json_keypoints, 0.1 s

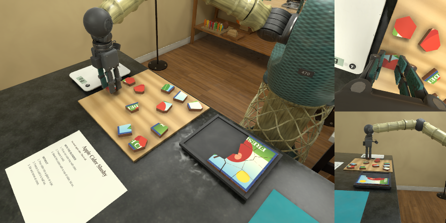R 805 -570 43, 1 0 -100, 3 100 0, 35. Camera 1183 5 505, -58 -45 -68, -62 78 0
{"arm": {"points": [804.0, -570.0, 163.2, 803.9, -597.6, 43.1, 805.9, -542.3, 43.2]}}

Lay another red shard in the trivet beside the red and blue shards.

{"arm": {"points": [802.8, -534.4, 177.9, 808.7, -560.3, 58.1, 799.8, -509.5, 57.8]}}
